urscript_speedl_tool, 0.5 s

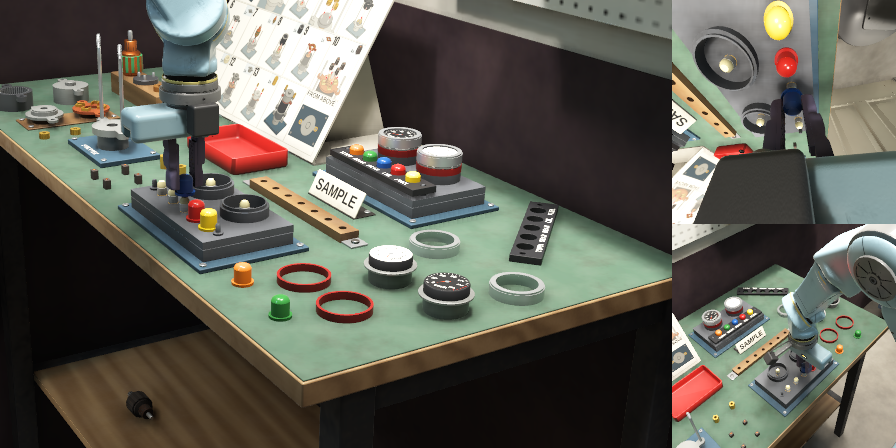R -156 424 1241, 0 100 0, -85 0 -53, 18. Camera 496, 1 36 93, 100 -3 0

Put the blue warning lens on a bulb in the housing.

speedl(in_tool([0.001, 0.000, 0.038, 0.02, 0.00, 0.00]), a=5)
rq_move(205)
